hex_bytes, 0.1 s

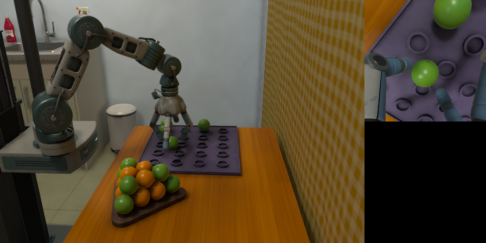R -55 519 1153, 0 100 0, 99 0 -12, 58, tips 0 -39 158, 124 0 138, 0 38 158, -124 0 138. Base. Camera 580, -1 37 93, 100 3 0

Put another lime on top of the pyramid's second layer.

7F980482A800800800B48800800800800800800800800800800800800800800800
